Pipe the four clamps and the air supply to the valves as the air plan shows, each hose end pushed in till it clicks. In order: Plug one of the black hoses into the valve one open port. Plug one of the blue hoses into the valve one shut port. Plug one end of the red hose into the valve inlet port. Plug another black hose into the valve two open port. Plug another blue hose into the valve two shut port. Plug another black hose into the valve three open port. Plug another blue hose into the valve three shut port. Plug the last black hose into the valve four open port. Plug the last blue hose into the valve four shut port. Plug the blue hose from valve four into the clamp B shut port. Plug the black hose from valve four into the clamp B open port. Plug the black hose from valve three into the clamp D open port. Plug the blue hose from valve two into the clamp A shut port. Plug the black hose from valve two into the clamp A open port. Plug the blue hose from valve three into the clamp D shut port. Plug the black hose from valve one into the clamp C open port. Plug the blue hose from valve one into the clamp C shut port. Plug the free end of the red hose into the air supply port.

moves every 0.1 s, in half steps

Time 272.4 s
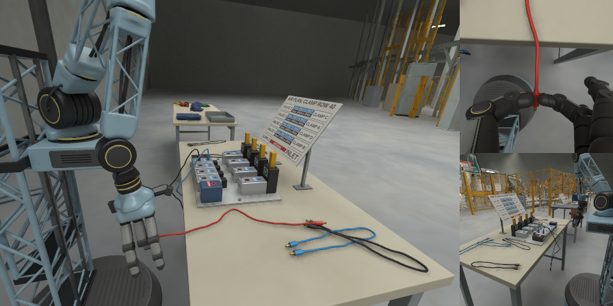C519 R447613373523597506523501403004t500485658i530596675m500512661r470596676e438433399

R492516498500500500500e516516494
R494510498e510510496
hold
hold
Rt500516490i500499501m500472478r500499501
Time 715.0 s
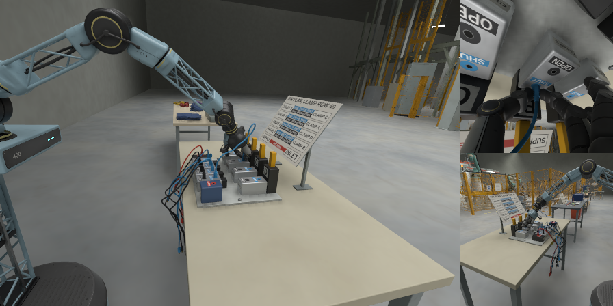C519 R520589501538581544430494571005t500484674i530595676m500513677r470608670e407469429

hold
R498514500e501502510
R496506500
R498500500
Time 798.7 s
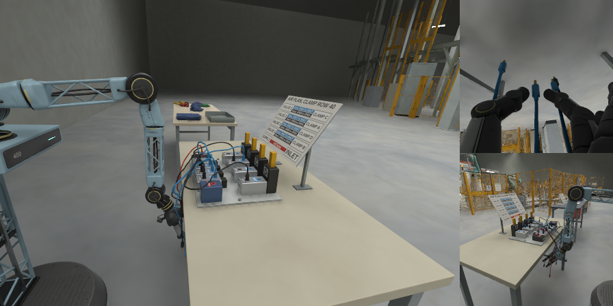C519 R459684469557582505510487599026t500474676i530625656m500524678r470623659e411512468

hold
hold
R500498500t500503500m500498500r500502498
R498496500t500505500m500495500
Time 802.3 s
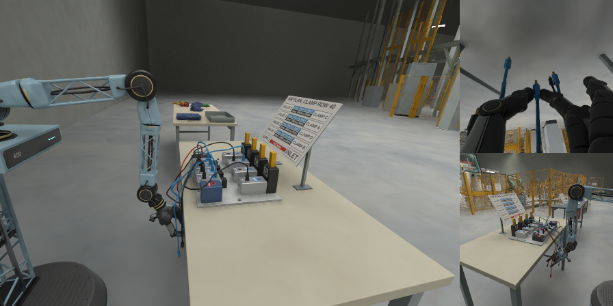C519 R448681467557582505510487599006t500485675i530595677m500514678r470602674e411509467

R421478481
R417474481
R419464483498498504500
R425444485497498510500e484436499
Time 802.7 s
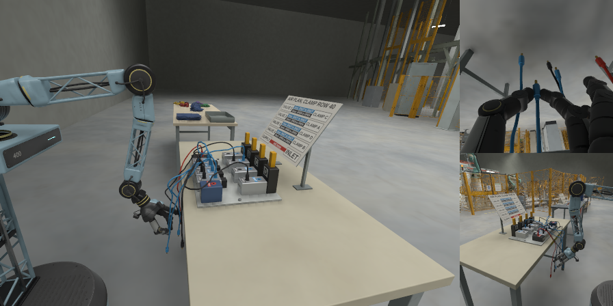C519 R430674463555583505509488599006t500485675i530595677m500514678r470602674e409504469

R435424488493496516500e476406494
R445412490493496520500
R455406493493494522500
R461406492491494523500
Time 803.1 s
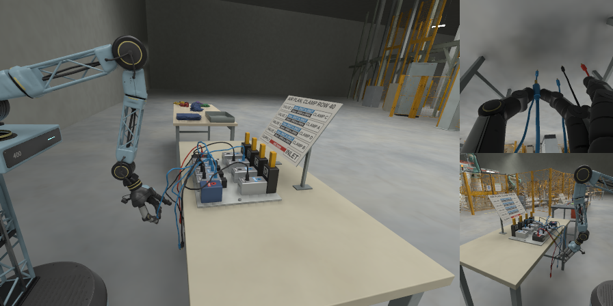C519 R420658461545589503507493600006t500485675i530595677m500514678r470602674e402481467

R466404494493492522500
R468404498495492522500
R476404498497492520500
R484402503499492516500
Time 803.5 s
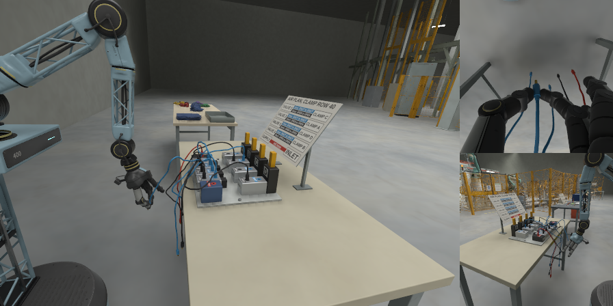C519 R412635460529596503501497600006t500485675i530595677m500514678r470602674e389456462

R492398507499492514500
R503394512501490510500
R509390517502490506500
R515386519504490504500
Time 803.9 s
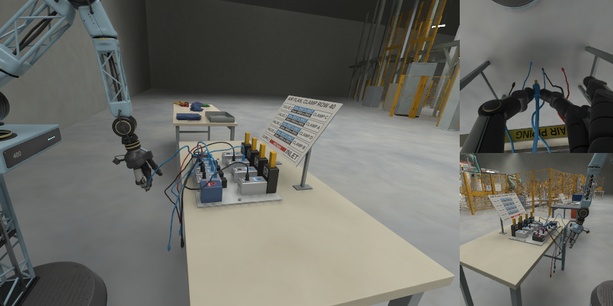C519 R412612463524597506494496600006t500485675i530595677m500514678r470602674e372435453

R517384521506488502500
R519382521506488502500
R520376523506488502500
R520372525506488500500e404442436
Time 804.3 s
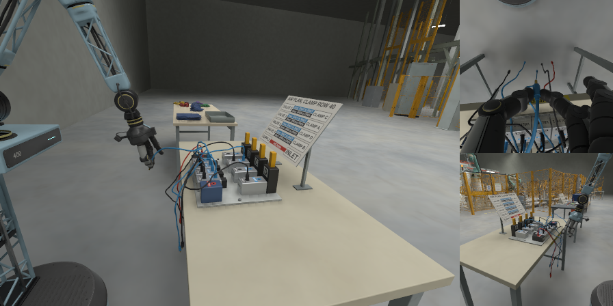C519 R416586468523597512485491598006t500485675i530595677m500514678r470602674e353419439

R522368525508486499500e404450442
R524370527508486501500e415460449
R532376530506488500500e431472460
R544392537506488498500e456484477
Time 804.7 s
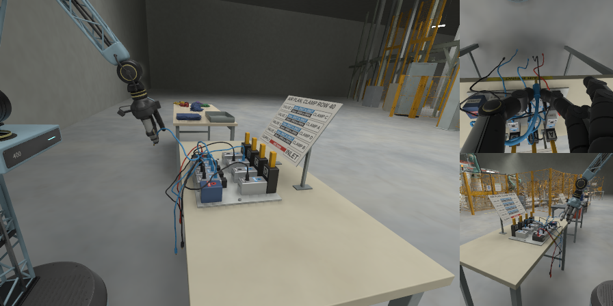C519 R420563473522596518476487596006t500485675i530595677m500514677r470602674e335410428

R563418546504488496500
R582444555504488494500
R598470566503490492500
R609482571503490488500
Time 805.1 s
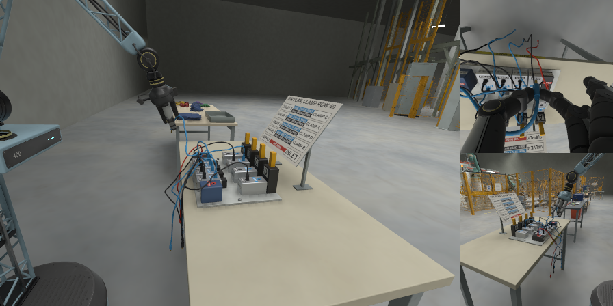C519 R436549484524594522468486594006t500485675i530595677m500514677r470602674e339412430

R615490573503490486500
R615490573505490486500
R615492573505490486500
R617492571505490486500
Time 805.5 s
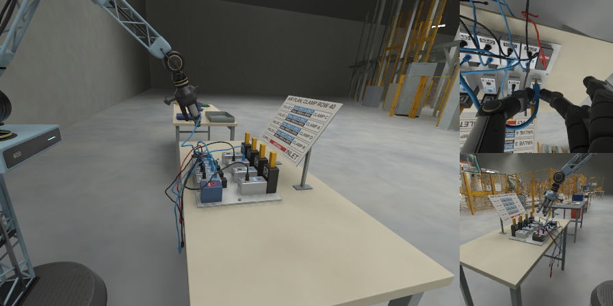C519 R464547502531591527458488590006t500485675i530595677m500514677r470602674e356420436

R615492573505492484500
R615492571505492484500e567552540
R611494571505492486500
R604506565503492486500
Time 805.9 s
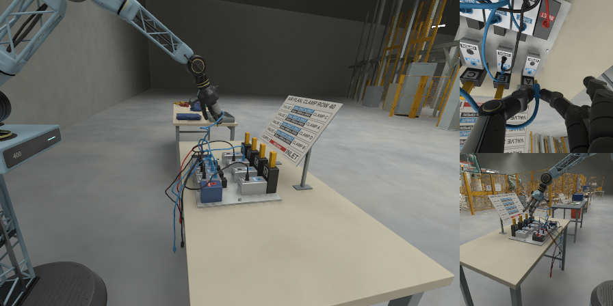C519 R485546516537588531453489587006t500485675i530595677m500514677r470602674e371431444

R594524552503494488500
R577542539503496490500
R562562526
R551576517
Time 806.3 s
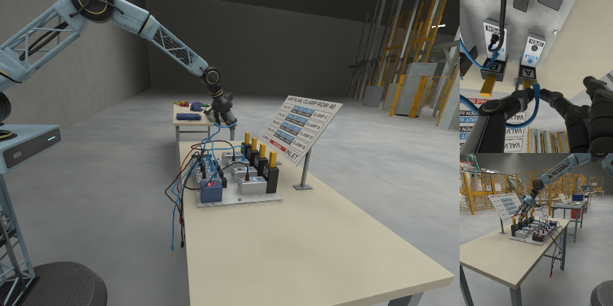C519 R503554524540585533450491586006t500485675i530595677m500514677r470602674e385445450

R543582513500500496500
R535580510
R526570506
R520558503
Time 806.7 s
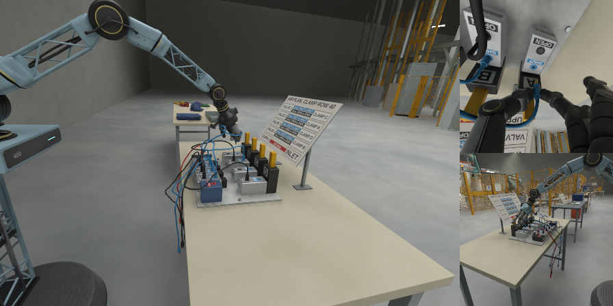C519 R511573527541585533449492586006t500485675i530595677m500514677r470602674e394458454

R514544503
R508532503
R504520502
R502512500
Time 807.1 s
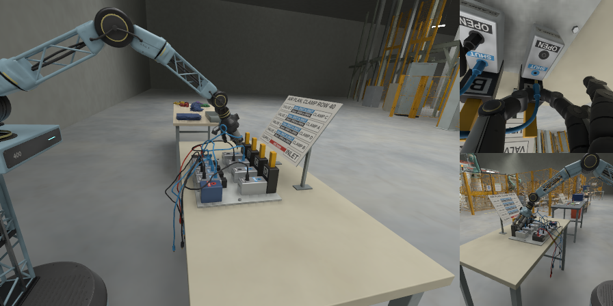C519 R513579527542585533449492586006t500485675i530595677m500514677r470602674e397463455

hold
hold
hold
hold
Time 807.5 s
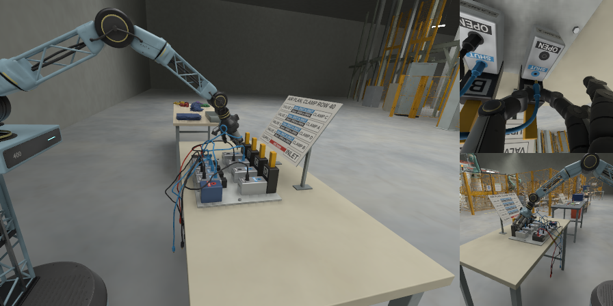C519 R513579527542585533449492586006t500485675i530595677m500514677r470602674e397463455

hold
hold
hold
hold
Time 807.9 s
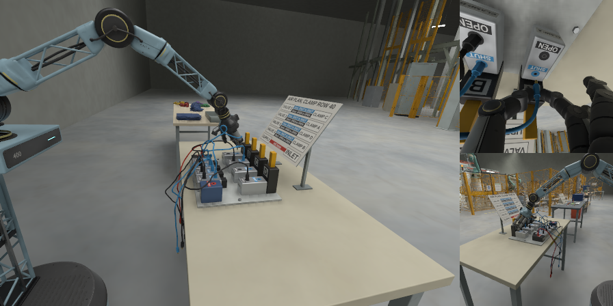C519 R513579527542585533449492586006t500485675i530595677m500514677r470602674e397463455

hold
hold
hold
hold
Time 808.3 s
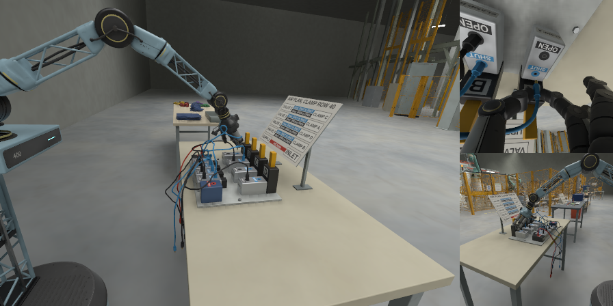C519 R513579527542585533449492586006t500485675i530595677m500514677r470602674e397463455

hold
hold
hold
hold
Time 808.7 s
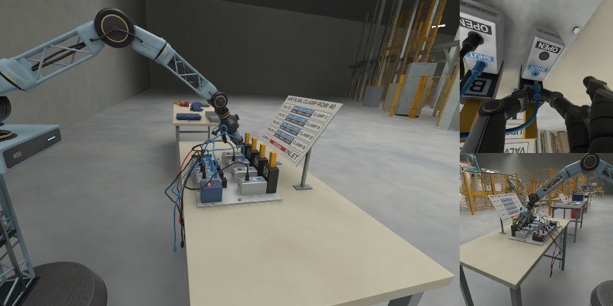C519 R513579527542585533449492586006t500485675i530595677m500514677r470602674e397463455

hold
hold
hold
hold
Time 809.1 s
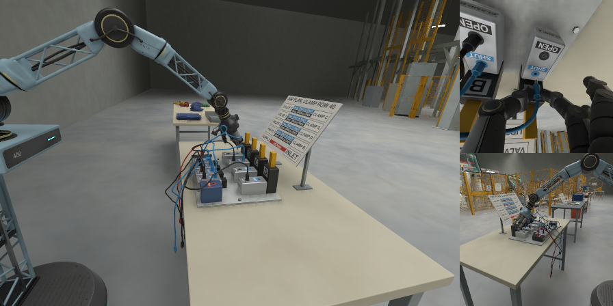C519 R513579527542585533449492586006t500485675i530595677m500514677r470602674e397463455

hold
hold
hold
R498508498
R498514496
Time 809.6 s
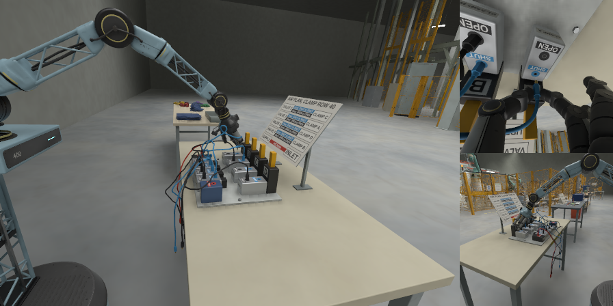C519 R513580527542585533449492586006t500485675i530595677m500514677r470602674e398463455

R496518496
R496516496
R500512500
R506508504
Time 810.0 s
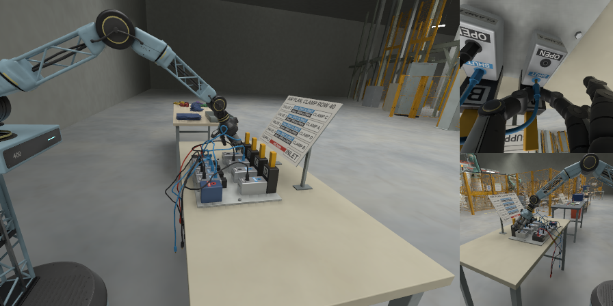C519 R512584527542585533450492586006t500485675i530595677m500514677r470602674e398465455

R506506506
R506506504
R504504502
R504504502
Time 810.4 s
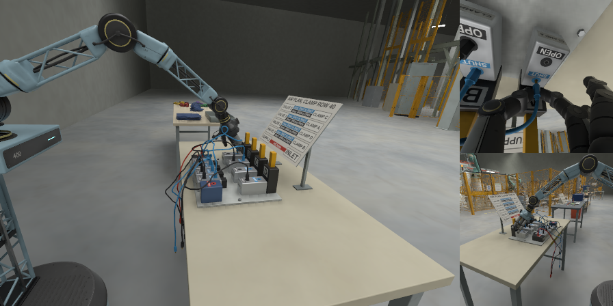C519 R514585528542585533449492586006t500485675i530595677m500514677r470602674e399466455

R500504502
R498506500
R498508498
R498510498
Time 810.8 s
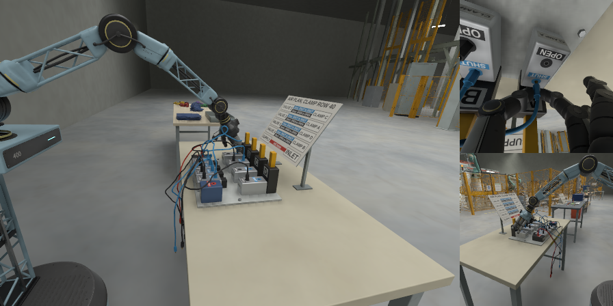C519 R514586528542585533449492586006t500485675i530595677m500514677r470602674e400467455

R498510498
hold
hold
R500516500
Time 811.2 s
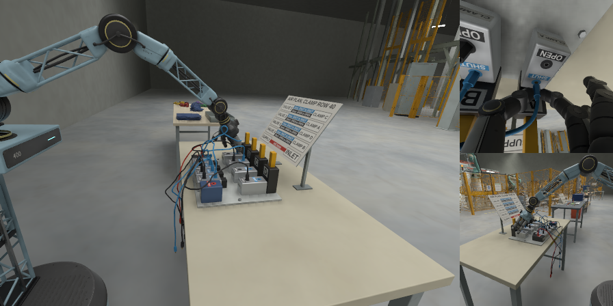C519 R514586528542584533449492586006t500485675i530595677m500514677r470602674e400467455

R502524502
R502526502
R500528500e505514508
R498530500e505514508
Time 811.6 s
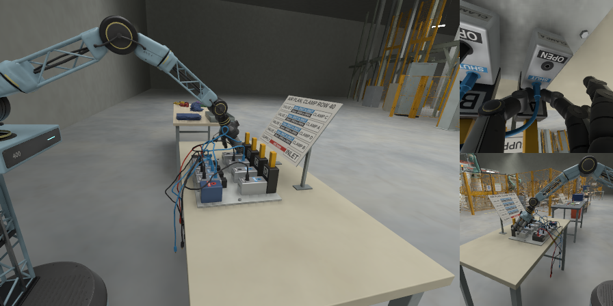C519 R514587528542584533449492586006t500486675i530595677m500514677r470602674e400468456

R500530500e506514506
hold
hold
hold
R498514500
